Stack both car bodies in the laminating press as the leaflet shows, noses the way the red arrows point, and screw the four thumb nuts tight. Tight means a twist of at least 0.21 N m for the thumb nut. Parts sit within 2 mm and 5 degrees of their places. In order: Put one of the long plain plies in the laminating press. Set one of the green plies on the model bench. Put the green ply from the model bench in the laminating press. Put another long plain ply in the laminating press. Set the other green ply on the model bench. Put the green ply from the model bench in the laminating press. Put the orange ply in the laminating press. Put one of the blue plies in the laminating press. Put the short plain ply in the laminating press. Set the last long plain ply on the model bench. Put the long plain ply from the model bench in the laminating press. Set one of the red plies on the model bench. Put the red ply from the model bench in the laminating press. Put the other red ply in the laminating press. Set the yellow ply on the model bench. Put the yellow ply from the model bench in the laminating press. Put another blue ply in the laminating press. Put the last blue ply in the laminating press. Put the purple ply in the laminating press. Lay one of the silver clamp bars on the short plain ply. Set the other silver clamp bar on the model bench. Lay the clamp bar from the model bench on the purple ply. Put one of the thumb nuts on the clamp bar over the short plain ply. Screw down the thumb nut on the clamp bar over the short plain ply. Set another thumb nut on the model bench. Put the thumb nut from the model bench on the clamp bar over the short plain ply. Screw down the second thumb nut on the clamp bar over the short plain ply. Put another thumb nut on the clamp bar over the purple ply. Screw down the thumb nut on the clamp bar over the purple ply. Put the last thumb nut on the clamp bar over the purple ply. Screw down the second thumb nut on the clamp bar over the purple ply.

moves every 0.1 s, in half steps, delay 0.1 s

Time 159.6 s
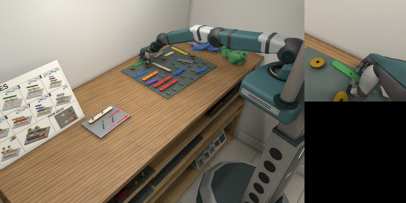C540 R493731620483598488444500583009t517529606i518562608m506544574e585650552

Rt500503500i500495500
Rt500499500i500499500
Rt500502499i500498498m500500499
Rt501503498i501497497m500500497
Ri501496498
R500498500t500504499i501495498m500500497
R500490500i501494498m500500497
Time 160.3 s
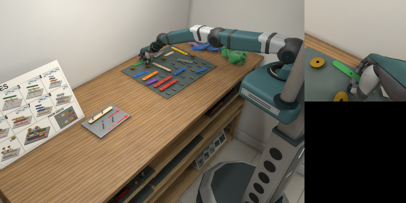C540 R493731620483598488443500583007t518531606i518561608m506544571e585649552

R500478500m500500497
R502452500t500502498i501496498m500500497
R504430498i500496498m500500497
R516422496502492492500
R532434491505480480500
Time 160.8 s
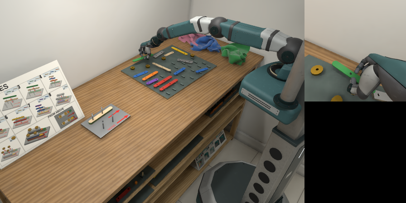C540 R494718620485598489442500581007t518531607i518561608m506544566e584632552

R548458487507470472500i501495498
R558482482507462466500t499503498m500501499
R563496480507458464500i501494497m500501498
R565500480505454464500t499504498
R567500480503454464500i502493497m500500498
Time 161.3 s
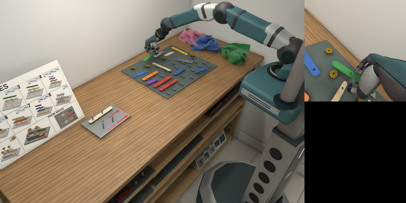C540 R510713616516599495420516558007t518531607i518561608m506545564e587617552

R567500480501452466500
R567500480499452468500i501493497
R567500480497452468500
R569500480495450470500
R569500480493450472500
